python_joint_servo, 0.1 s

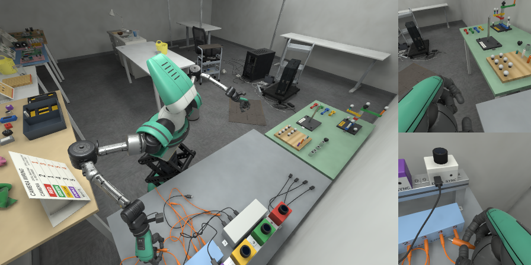R joints 79 134 -78 122 83 -48 78, 314 -578 958, 35 30 -89, 33 -93 -18, 0, tips 18 35 106, 19 55 108, 7 45 63, -10 43 56, -22 42 51. L joints 60 117 -55 131 -121 55 -69, 440 470 990, 44 -20 -88, -42 -91 -1, 14, tips 17 -27 107, 17 -68 108, 6 -43 74, -10 -40 66, -21 -39 59. Torso joints 213. Base. Camera 495 -684 1748, -27 69 -68, 92 38 2
right.servo_j([1.371, 2.341, -1.369, 2.134, 1.448, -0.838, 1.360])
right.gripper.move(0.000)
right.move_thumb(0.018, 0.035, 0.106)
right.move_index(0.019, 0.055, 0.108)
right.move_middle(0.007, 0.045, 0.063)
right.move_ring(-0.010, 0.043, 0.056)
right.move_little(-0.022, 0.042, 0.051)
left.servo_j([1.053, 2.033, -0.958, 2.280, -2.112, 0.952, -1.202])
left.gripper.move(0.014)
left.move_thumb(0.017, -0.027, 0.107)
left.move_index(0.017, -0.068, 0.108)
left.move_middle(0.006, -0.043, 0.074)
left.move_ring(-0.010, -0.040, 0.066)
left.move_little(-0.021, -0.039, 0.059)
torso.move(0.213)
base.move(0.000, 0.000, 0.000)

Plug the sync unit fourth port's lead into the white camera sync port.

right.servo_j([1.335, 2.295, -1.314, 2.130, 1.348, -0.942, 1.622])
right.move_thumb(0.018, 0.040, 0.104)
right.move_index(0.020, 0.050, 0.105)
right.move_middle(0.007, 0.045, 0.062)
right.move_ring(-0.011, 0.044, 0.055)
left.servo_j([1.056, 2.036, -0.954, 2.281, -2.106, 0.953, -1.205])
left.gripper.move(0.013)
torso.move(0.212)
